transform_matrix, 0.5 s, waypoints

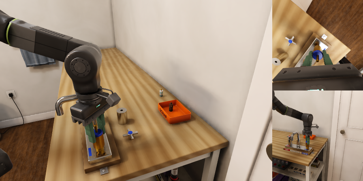R 302 -503 920, 0 0 -100, -100 -4 0, 34. Camera 22 -834 1262, 76 49 -44, 52 -85 -5
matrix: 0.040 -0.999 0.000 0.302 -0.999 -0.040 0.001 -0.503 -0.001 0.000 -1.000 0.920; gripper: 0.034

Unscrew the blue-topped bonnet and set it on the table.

matrix: 0.040 -0.999 0.000 0.311 -0.999 -0.040 0.000 -0.508 0.000 0.000 -1.000 0.985; gripper: 0.000
